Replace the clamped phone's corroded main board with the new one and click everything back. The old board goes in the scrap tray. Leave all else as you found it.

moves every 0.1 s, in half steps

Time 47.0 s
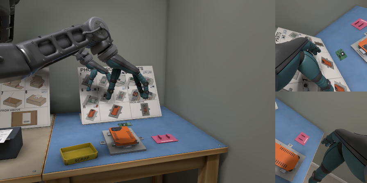C512 R490540423500600500595500530096t515488623i521606624m504606625r487607622e418512340 L455551503499600499404499471096t515512623i521394624m504394625r487393622e342511501

hold
R500494500 L500494500
R500480500e500482500 L500480500e500482500
R500466500e500464500 L500466500e500464500
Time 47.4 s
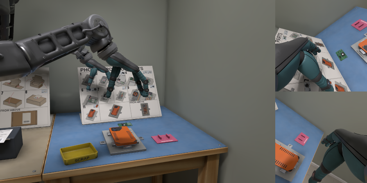C512 R490537423500600500595500530096t515488623i521606624m504606625r487607622e418511340 L455548503499600499404499471096t515512623i521394624m504394625r487393622e342511501

R500460500e498456501 L500462500e500456500
R500472500e498466501 L500472500e500466500
hold
hold
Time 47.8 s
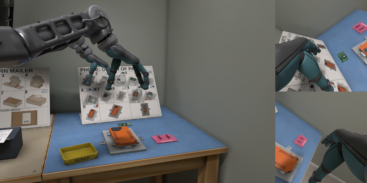C512 R491533423500600500595500530096t515488623i521606624m504606625r487607622e418504340 L455543503499600499404499471096t515512623i521394624m504394625r487393622e342503501

hold
hold
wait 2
Ri501500500r500489501
Ri502500500m501500500r500458494
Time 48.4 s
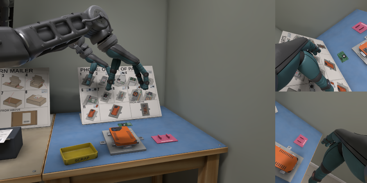C512 R490533423500600500595500530096t515488623i521606624m504606625r487604622e418504340 L455543503499600499404499471096t515512623i521394624m504394625r487393622e342504501

Rm502500500r502436467
Rm502500500r503449447
Ri501500500r502477457
Rr501496479
